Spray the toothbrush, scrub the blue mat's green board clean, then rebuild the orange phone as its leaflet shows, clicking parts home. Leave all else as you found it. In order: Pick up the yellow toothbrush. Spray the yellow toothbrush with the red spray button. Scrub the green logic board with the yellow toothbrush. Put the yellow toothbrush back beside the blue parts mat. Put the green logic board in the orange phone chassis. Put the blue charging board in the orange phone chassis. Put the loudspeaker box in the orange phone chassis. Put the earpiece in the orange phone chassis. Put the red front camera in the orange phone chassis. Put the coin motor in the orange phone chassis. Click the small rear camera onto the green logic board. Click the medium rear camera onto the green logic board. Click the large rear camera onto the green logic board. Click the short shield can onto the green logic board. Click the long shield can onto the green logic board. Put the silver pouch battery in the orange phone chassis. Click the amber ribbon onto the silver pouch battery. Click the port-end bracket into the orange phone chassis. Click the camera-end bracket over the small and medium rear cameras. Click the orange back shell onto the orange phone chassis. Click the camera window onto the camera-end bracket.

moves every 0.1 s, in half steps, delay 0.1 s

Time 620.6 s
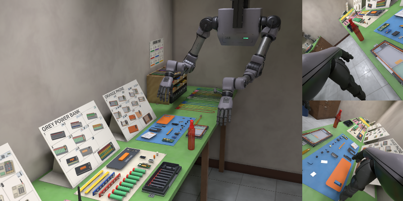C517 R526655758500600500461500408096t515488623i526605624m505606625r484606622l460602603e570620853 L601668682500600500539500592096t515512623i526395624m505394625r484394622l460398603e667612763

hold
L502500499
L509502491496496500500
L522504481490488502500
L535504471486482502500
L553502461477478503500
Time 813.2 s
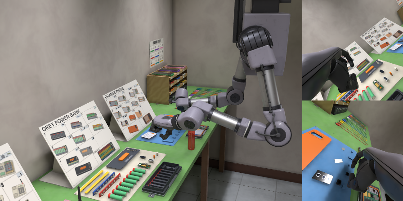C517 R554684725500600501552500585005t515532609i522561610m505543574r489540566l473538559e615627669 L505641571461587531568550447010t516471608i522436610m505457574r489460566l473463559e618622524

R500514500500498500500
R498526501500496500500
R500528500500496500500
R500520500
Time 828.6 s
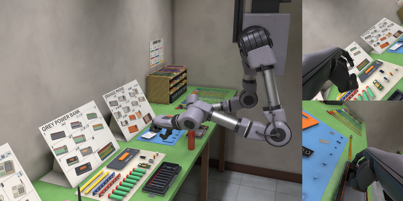C517 R568689710500600500554500584002t515534608i522557609m505545565r488542558l472540552e629628656 L505641571461587531568550447010t516471608i522436610m505457574r489460566l473463559e618622524

Rt500498500i500502500
Rt500497500i500504500
hold
hold
hold
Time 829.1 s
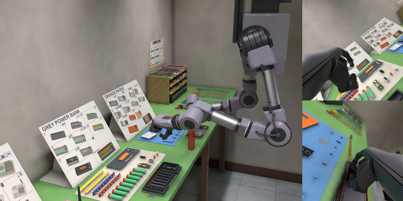C517 R569689710500600500554500584006t515531608i522560609m505545565r488542558l472540552e629628656 L505641571461587531568550447010t516471608i522436610m505457574r489460566l473463559e618622524

hold
R500496500
R500492500
R500490500m500499503r500499503l500499502
R500492500m500499505r500499505l500499504
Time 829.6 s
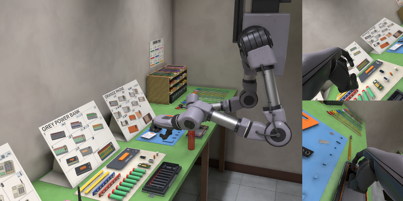C517 R569688710500600500554500584008t515530608i522561609m505545565r488542558l472539552e629628656 L505641571461587531568550447010t516471608i522436610m505457574r489460566l473463559e618622524

Rm500500506r500499506l500499505
R500498500m500500506r500499505l500499504
Ri500501501l500499503
hold
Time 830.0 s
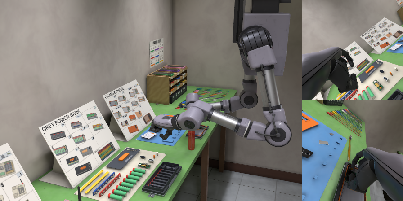C517 R569687710500600500554500584008t515530608i522561609m505544572r489540565l473538558e630628656 L505641571461587531568550447010t516471608i522436610m505457574r489460566l473463559e618622524

Rt501504500i500497500m500500501r500500501l500500501
Rt500505500i499495500
Rt500505500i499495500
Rt500503500i500495500
Rt500502500i499495500
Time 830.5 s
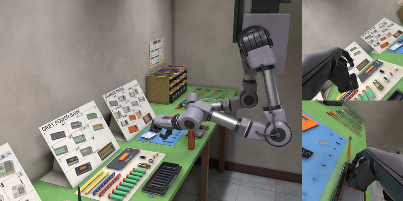C517 R569687710500600500554500584001t515535608i522558610m505544574r489540566l473538559e630628656 L505641571461587531568550447010t516471608i522436610m505457574r489460566l473463559e618622524

Rt500502500i499495500
Rt500503500i500495500
Rt500504500
Rt500504500
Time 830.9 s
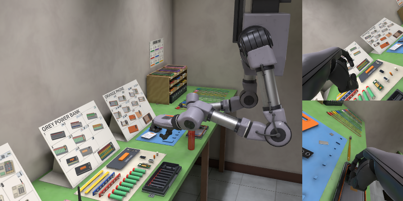C517 R569687710500600500554500584000t515537608i521551610m505544574r489540566l473538559e630628656 L505641571461587531568550447010t516471608i522436610m505457574r489460566l473463559e618622524

Rt500504500
Rt501501499i500497498
R500502500499500498500t501502498m500500498r500500498l500500498
Rm500500497r500500497
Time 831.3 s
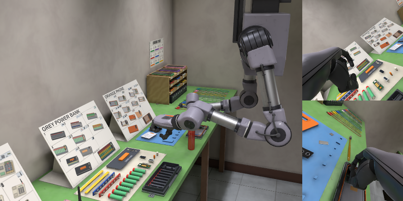C517 R569687710500600500554500584000t515540609i521551610m505544574r489540566l473538559e630628656 L505641571461587531568550447010t516471608i522436610m505457574r489460566l473463559e618622524

R500500500m500500497r500500497l500500497
R500502500m500500497r500500497
R500508500r500501498l500501498
R500514500m500500498r500501498
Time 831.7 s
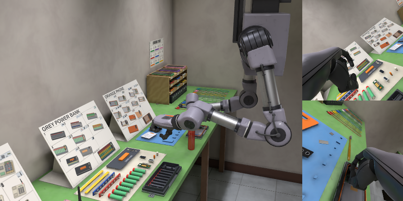C517 R569688710501600500554500584000t516540608i521550610m505544570r489540562l473538556e629628656 L505641571461587531568550447010t516471608i522436610m505457574r489460566l473463559e618622524

R500516500
R500516500
R502516499500500500500t501507498i499494497
R502516499t502512495i499490494m500500498r500500499l500500499
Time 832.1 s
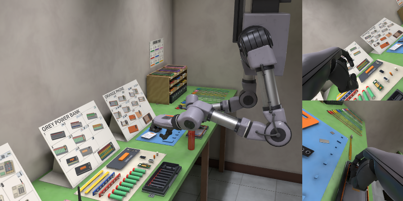C517 R568690710500600500554500584000t515539607i521549608m505544568r488541561l473539555e629628656 L505641571461586531568550447010t516471608i522436610m505457574r489460566l473463559e618622524

Rt503514494i499489493m500500497r500501498l500501498
Rm500500497r500501497
Rt503512495m500500497l500501498
Rm500501498r500501498l500501498
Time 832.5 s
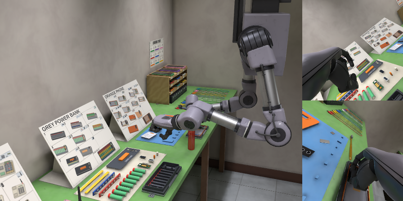C517 R568690710500600500554500584000t514540606i521548607m505544565r488542558l472540553e629628656 L505641571461586531568550447010t516471608i522436610m505457574r489460566l473463559e618622524

R505504498t503510496i499492495m500500499r500500499l500500499
R505484498t502502499i500502499m500499504r500499503l500499503
R499466512499488498500t501491502i501512501m500498508r500497507l500499504
R487456534500468500500t501487503i501516502m500499508r500498508l500499505
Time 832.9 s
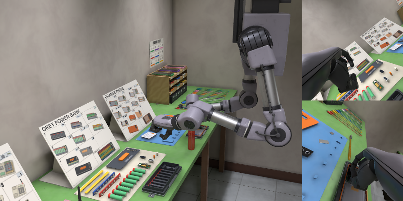C517 R569688710500600500553500585000t514541606i521550607m505543566r488541559l473539554e629628656 L505641571461587531568550447010t516471608i522436610m505457574r489460566l473463559e618622524

R479466557500450500500t501489502m500501506l500499504
R477484567500440500500r500500503l500499504
R474496570500436500500l500499502
R473500571501438502500
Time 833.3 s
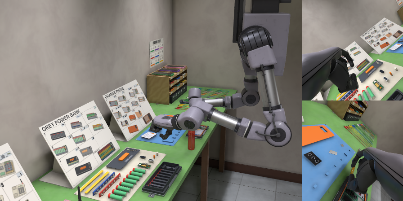C517 R564682722501600500518500598010t516529608i522564610m505544574r489540566l473538559e634627664 L505641571461586531568550447010t516471608i522436610m505457574r489460566l473463559e618622524

R473502571501438502500
R473502573500434500500
R473500573500434500500
R473500573501436502500
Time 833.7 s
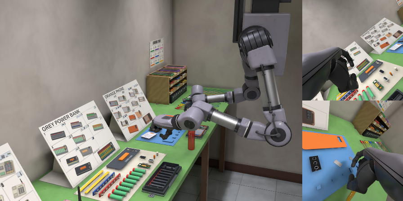C517 R558682737501600500471501596011t516528608i522564610m505544574r489540566l473538559e640624680 L505641571461587531568550447010t516471608i522436610m505457574r489460566l473463559e618622524

R475502568499440503500
R476506563499442503500
R482510552499452503500
R489516534501470502500
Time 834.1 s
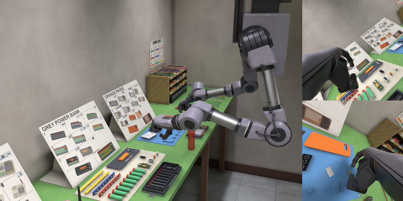C517 R553683751501600500433500575011t516528608i522564610m505544574r489540566l473538559e642618697 L505641571461586531568550447010t516471608i522436610m505457574r489460566l473463559e618622524

R494518516500486500500
R498514505
R499508503
hold
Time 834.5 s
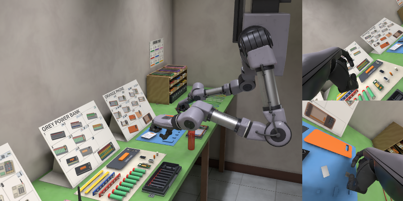C517 R552686754501600500426501568011t516528608i522564610m505544574r489540566l473538559e639616700 L505641571461586531568550447010t516471608i522436610m505457574r489460566l473463559e618622524

hold
hold
R501514497501498502500
R503528497
R501530497500498500500
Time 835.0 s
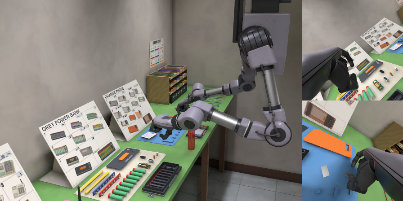C517 R552687755500600500426500567011t516528608i522564610m505544574r489540566l473538559e639617700 L505641571461586531568550447010t516471608i522436610m505457574r489460566l473463559e618622524

R500524500
R498514501
hold
R502504499
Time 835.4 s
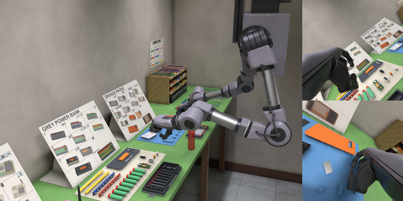C517 R552692754500600500425500567011t516528608i522564609m505544574r489540566l473538559e636618698 L505641571461587531568550447010t516471608i522436610m505457574r489460566l473463559e618622524

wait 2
Rt500504500i500497500
Rt500506500i500495500
hold
Ri500495500
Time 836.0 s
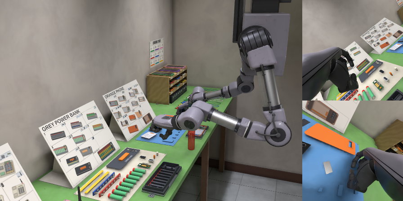C517 R552693754500600500425500567005t516532608i522561609m505544574r489540566l473538559e636618698 L505641571461586531568550447010t516471608i522436610m505457574r489460566l473463559e618622524

Ri500496500
Rt500501500i500496500
Rt500499500i500499500
Rt500501498i500497498m500500498r500501498l500500498
Rt500502498m500500497r500500497
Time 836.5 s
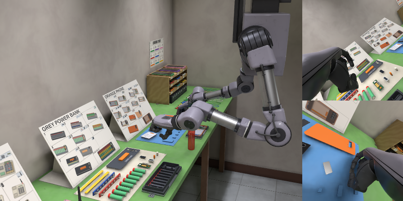C517 R552693754500600500425500567003t516533608i522558609m505544574r489540566l473538559e636618698 L505641571461586531568550447010t516471608i522436610m505457574r489460566l473463559e618622524

Rt501504499i500496499m500500497r500500497l500500497
Rm500500497r500500497
Rm500500497r500500497l500500498
Rm500500497r500500497l500500498
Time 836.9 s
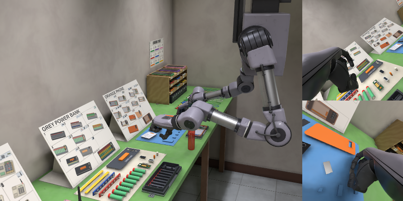C517 R552693754500600500425500567003t516533608i522557609m505544570r489540562l473538556e636618698 L505641571461586531568550447010t516471608i522436610m505457574r489460566l473463559e618622524

R502492499i500496498m500500497r500500497l500500498
R502472499
R507454486500498500500t500505498m500500497r500501498l500501498
R516448458500496500500
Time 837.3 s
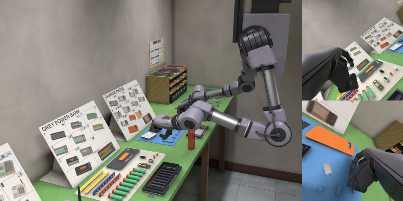C517 R552689754500600500425500567003t516533608i522557610m505544566r489540559l473538554e638617699 L505641571461587531568550447010t516471608i522436610m505457574r489460566l473463559e618622524

R529462428500494500500
R538486409498492501500
R541500401498490501500
R542504398498490501500
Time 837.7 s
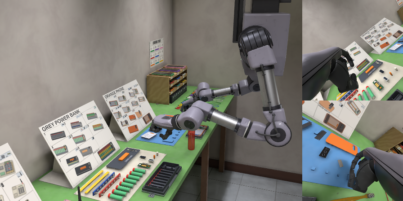C517 R559682738500600500422500563003t515533608i522557610m505544565r488541558l473538553e651616696 L505641571461587531568550447010t516471608i522436610m505457574r489460566l473463559e618622524

R542504398500490500500
R544504397499490498500r500501499l500501499
R540506403497492499500
R537508411498492501500
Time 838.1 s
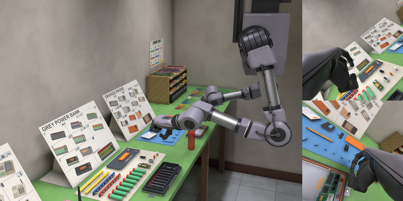C517 R568683716500600501418500557003t515533608i522557610m505544565r488542557l473539552e663617680 L505641571461587531568550447010t516471608i522436610m505457574r489460566l473463559e618622524

R529512428498492501500
R519516454
R508516479
R501512493
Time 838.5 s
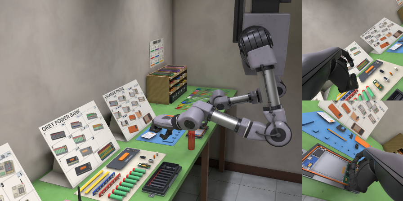C517 R573686703500600500416500554003t515533608i522557610m505544565r488542557l472539552e668616665 L505641571461587531568550447010t516471608i522436610m505457574r489460566l473463559e618622524

R502508499
R500504500
hold
hold
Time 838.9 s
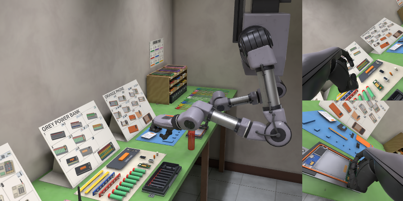C517 R573687703500600500416500554003t515533608i522557610m505544565r488542557l472539552e668617664 L505641571461587531568550447010t516471608i522436610m505457574r489460566l473463559e618622524

hold
hold
R499508503500498500500
R499514503
R499512503
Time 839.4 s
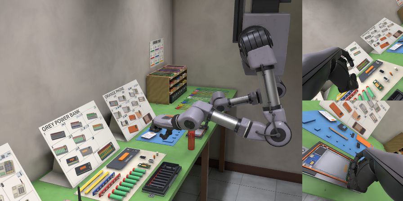C517 R573688703500600500415500553003t515533608i522557610m505544565r488542557l472539552e668617664 L505641571461587531568550447010t516471608i522436610m505457574r489460566l473463559e618622524

hold
R500502500
hold
hold
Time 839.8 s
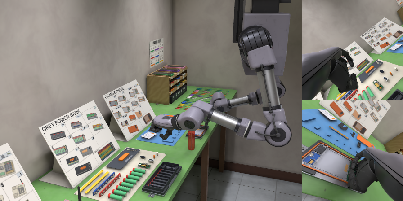C517 R573689703500600500415500553003t515533608i522557610m505544565r488542557l472539552e667617664 L505641571461587531568550447010t516471608i522436610m505457574r489460566l473463559e618622524

hold
hold
Rt501502499i500498499
Rt501500500i500499500
Rt500499500i500501500
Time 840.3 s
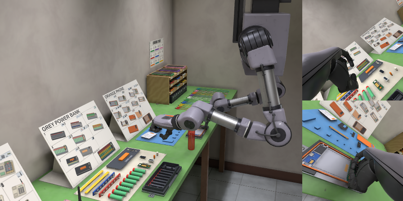C517 R573689703500600500415500553003t515533608i522557610m505544565r488542557l472539552e667617664 L505641571461587531568550447010t516471608i522436610m505457574r489460566l473463559e618622524

hold
Rt499498500i500502500
Rt500496500i501505500m500499504r500499504l500499503
Rt500498500m500500506r500498506l500498505
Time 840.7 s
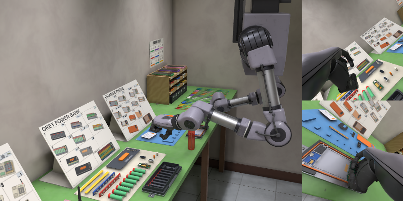C517 R573689703500600500415500553005t515532608i522559610m505544565r488542557l472539552e667617664 L505641571461587531568550447010t516471608i522436610m505457574r489460566l473463559e618622524

Rm500500506r500498506l500498505
Rm500500505r500499505l500499504
Rm500500504l500500503
R500498500r500500502
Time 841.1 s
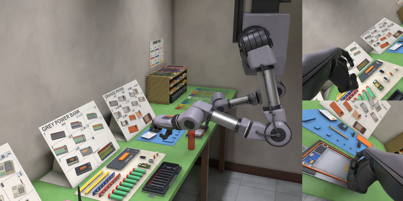C517 R573689703500600500415500553008t515530608i522563610m505543572r489540564l473537558e667617664 L505641571461587531568550447010t516471608i522436610m505457574r489460566l473463559e618622524

R500496500
R500492500
R500490500
R500492500
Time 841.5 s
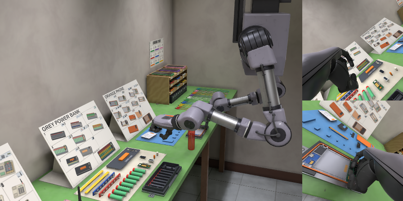C517 R573688703500600500415500553008t515530608i522563610m505544574r489540566l473538559e667617664 L505641571461587531568550447010t516471608i522436610m505457574r489460566l473463559e618622524

hold
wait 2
Rt501503500i500497500
Rt500505500i499495500
R501500502
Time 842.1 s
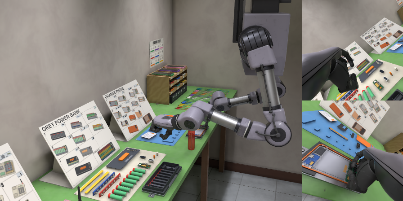C517 R573687703500600500415500553007t515531608i522562610m505544574r489540566l473538559e668617664 L505641571461587531568550447010t516471608i522436610m505457574r489460566l473463559e618622524

Rt500503500i500495500
R500500500t500502500i499495500
Rt500502500i499495500
Rt500503500i499495500
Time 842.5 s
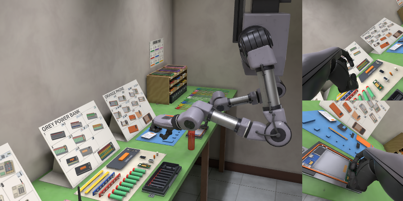C517 R573687703500600500415500553000t515535608i522556610m505544574r489540566l473538559e668617664 L505641571461587531568550447010t516471608i522436610m505457574r489460566l473463559e618622524

Rt500504500i500496500
Rt500504500
Rt500504500
Rt500502500
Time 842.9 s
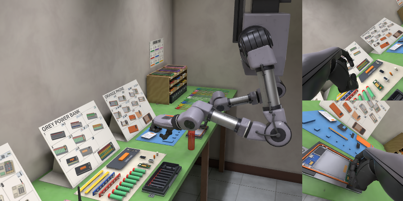C517 R573687703500600500415500553000t515539609i521551610m505544574r489540566l473538559e668617664 L505641571461587531568550447010t516471608i522436610m505457574r489460566l473463559e618622524

Rt501503498i500496497
Rt501502498i500496498m500500497r500501498l500500498
R501502502r500500497
Rm500500497r500500497l500500497
R500500500m500500497r500500497
R500502500r500501498l500501498
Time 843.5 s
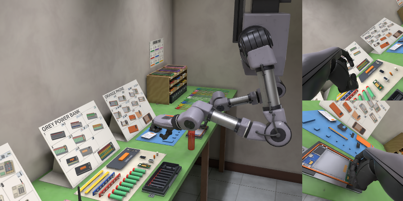C517 R573688703500600500415500553000t515540608i521549610m505544571r489540563l473538557e668617664 L505641571461587531568550447010t516471608i522436610m505457574r489460566l473463559e618622524

R500508500m500500498
R500512500
R500514500
R500514500
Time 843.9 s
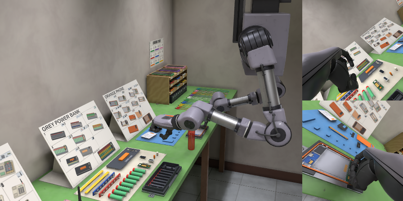C517 R573689703500600500415500553000t515540608i521549610m505544568r489541561l473538555e667617664 L505641571461587531568550447010t516471608i522436610m505457574r489460566l473463559e618622524

R502514499t501505499i500496498
Rt502510496i500492495r500500499
R502512499t502514494i499489492m500500498r500501498l500501498
Rm500500497r500501497
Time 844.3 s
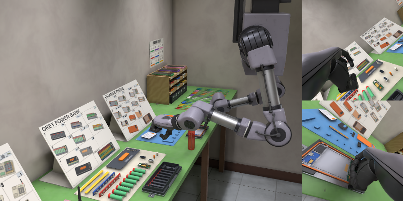C517 R573690703499600500415500553000t515539607i521549609m505544568r489541561l473539555e667617664 L505641571461587531568550447010t516471608i522436610m505457574r489460566l473463559e618622524

Ri499490493m500500497l500501498
Rm500500497r500501497l500501498
R504500498t502510496i499493495m500500499r500500499l500500499
R504480498t501498501i500505499m500500504r500499503l500499502
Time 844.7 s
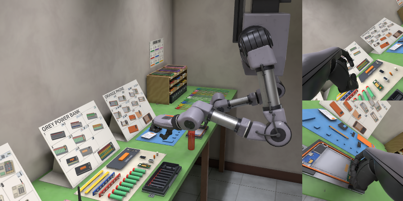C517 R573690704499600500415500553000t515540606i521548608m505544565r488542557l472540552e667617664 L505641571461587531568550447010t516471608i522436610m505457574r489460566l473463559e618622524

R489462514502492499500t501486501i502519501m500500509r500497507l501498506
R466454541502480499500t501481502i502522502m500500509r500498507l500498507
R447464567500468500500t500484501r500499506
R439484580500462500500
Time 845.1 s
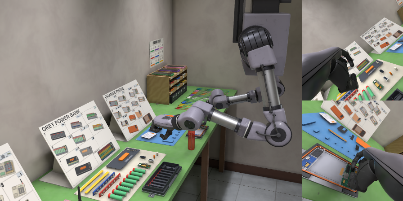C517 R570684707500600500412500547009t515530608i522564609m505543572r489540563l473538557e667617671 L505641570461587531568550447010t516471608i522436610m505457574r489460566l473463559e618622524

R434498584500460500500i500502500
R429500586500458500500
R434500582500460500500
R438504578500464500500
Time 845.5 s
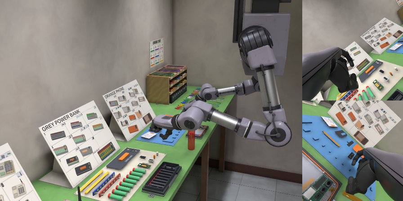C517 R556682724500600500402500520021t515522608i523571610m505544574r489540566l473538559e655615695 L505641571461586531568550447010t516471608i522436610m505457574r489460566l473463559e618622524

R452510561500472500500
R470516535500482500500
R488518516500490500500
R495514504
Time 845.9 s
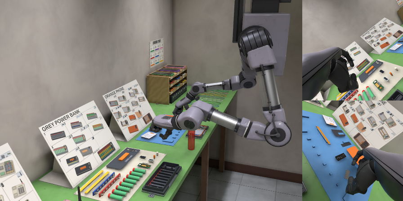C517 R546684738500600500400500499021t515522608i523571610m505544574r489540566l473538559e640613705 L505641571461586531568550447010t516471608i522436610m505457574r489460566l473463559e618622524

R498508501
R500504500
hold
hold
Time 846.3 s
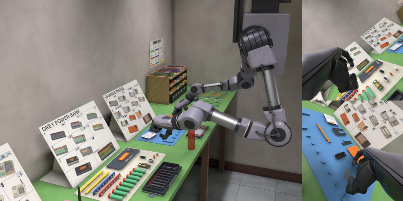C517 R546686738500600500400500497021t515522608i523571610m505544574r489540566l473538559e638614705 L505641571461587531568550447010t516471608i522436610m505457574r489460566l473463559e618622524

R501516497
R501530497500502500500
R501530497
R502522499
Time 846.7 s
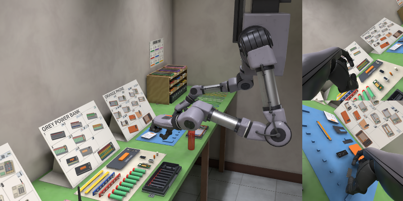C517 R546689738500600500400500498021t515522608i523571610m505544574r489540566l473538559e637615703 L505641571461587531568550447010t516471608i522436610m505457574r489460566l473463559e618622524

R500514500
R500508500
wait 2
Rt501504500i500497500
Rt500505500i499496500
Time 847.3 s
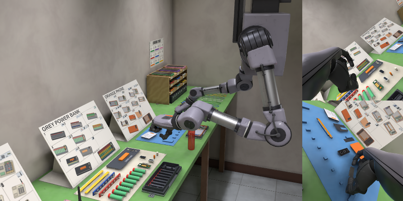C517 R546693738500600500400500498021t515521608i523571609m505544574r489540566l473538559e635616702 L505641571461586531568550447010t516471608i522436610m505457574r489460566l473463559e618622524

hold
Ri500496500
Ri500496500
Rt500501500i499496500
